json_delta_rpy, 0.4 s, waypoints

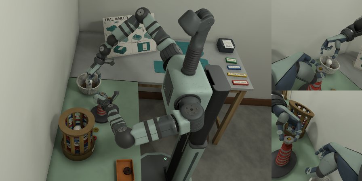R 480 -295 201, -11 23 -97, 88 47 1, 31, tips 13 9 105, 12 69 105, 5 37 62, -8 34 55. L 436 -199 194, -25 -85 -46, -96 29 -2, 13, tips 13 -22 104, 12 -57 105, 5 -38 52, -8 -36 47. Base. Camera 495 928 1368, -16 -69 -70, -99 11 11

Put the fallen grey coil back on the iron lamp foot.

{"right": {"grip": 0.39, "thumb": {"thumb_x": 0.1, "thumb_y": -0.1, "thumb_z": 0.0}, "index": {"index_x": 0.0, "index_y": -0.7, "index_z": 0.0}, "middle": {"middle_x": 0.0, "middle_y": 0.1, "middle_z": 0.0}, "ring": {"ring_x": 0.0, "ring_y": -0.3, "ring_z": -0.1}}, "left": {"position": {"x": -0.3, "y": 0.3, "z": -11.1}, "grip": 0.00, "thumb": {"thumb_x": 1.0, "thumb_y": -10.4, "thumb_z": -2.3}, "index": {"index_x": 1.6, "index_y": 10.6, "index_z": -2.7}, "middle": {"middle_x": 0.0, "middle_y": -0.1, "middle_z": 0.8}, "ring": {"ring_x": 0.0, "ring_y": 0.4, "ring_z": -0.1}}}
